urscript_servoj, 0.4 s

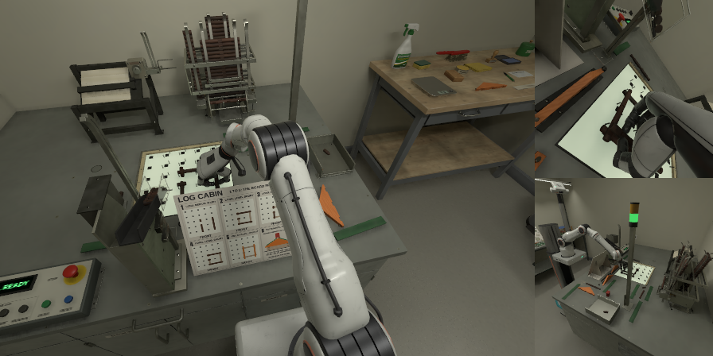R joints -8 56 72 33 51 -133, 762 205 839, 25 -8 -96, 0 100 -9, 2, tips 25 49 154, 26 82 156, 9 64 89, -14 60 80, -31 60 73. Torso joints 575. Base. Head -12 47. Camera 21 141 1641, 67 -14 -73, -21 -98 0
servoj([-0.1415, 0.9791, 1.2528, 0.5694, 0.8923, -2.3156])
rq_move(250)
set_thumb([0.025, 0.049, 0.154])
set_index([0.026, 0.082, 0.156])
set_middle([0.009, 0.064, 0.089])
set_ring([-0.014, 0.060, 0.080])
set_little([-0.031, 0.060, 0.073])
set_torso([0.575])
set_base([0.000, 0.000, 0.0000])
set_head([-0.2076, 0.8206])

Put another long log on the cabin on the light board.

servoj([-0.1414, 1.0147, 1.2467, 0.6026, 0.8661, -2.3429])
rq_move(255)
set_thumb([0.025, 0.055, 0.152])
set_index([0.027, 0.076, 0.153])
set_ring([-0.015, 0.061, 0.079])
set_little([-0.030, 0.059, 0.073])
set_base([0.000, 0.000, -0.0001])
set_head([-0.2053, 0.8191])
